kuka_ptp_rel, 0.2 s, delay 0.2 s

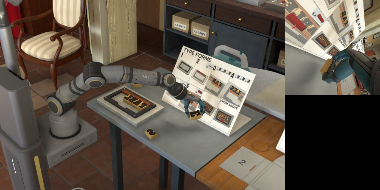R joints 76 41 46 79 -61 31 23, 476 -441 87, -2 -27 -96, 81 -57 14, 45, tips 13 9 105, 17 66 105, 3 67 105. Torso joints 480. Base. Camera -646 -1231 1044, 60 60 -53, 71 -71 0

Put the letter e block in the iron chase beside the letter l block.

PTP_REL {A1 -5.90, A2 -1.79, A3 -2.37, A4 0.67, A5 -0.01, A6 8.86, A7 15.00}
GRIP(30.2)
